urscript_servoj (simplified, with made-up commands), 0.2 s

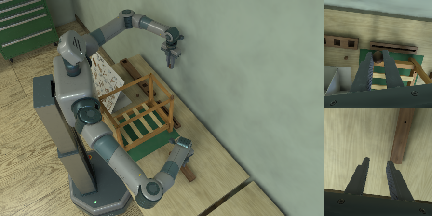R joints 69 66 -89 113 -106 76 -59, 502 -398 970, 0 0 -100, 95 30 0, 36. L joints 87 41 -83 97 -92 95 -91, 636 235 1150, 1 0 -100, 54 -84 0, 21. Torso joints 875. Base. Camera 182 -1014 2448, 18 57 -80, 96 -29 2
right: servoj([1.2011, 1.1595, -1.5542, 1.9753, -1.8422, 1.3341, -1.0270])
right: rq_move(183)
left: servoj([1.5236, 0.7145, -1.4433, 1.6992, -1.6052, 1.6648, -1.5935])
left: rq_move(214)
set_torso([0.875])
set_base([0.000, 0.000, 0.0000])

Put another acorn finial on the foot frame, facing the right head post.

left: servoj([1.5549, 0.7783, -1.4131, 1.9130, -1.5369, 1.7133, -1.4377])
left: rq_move(255)
set_base([0.000, 0.000, -0.0002])
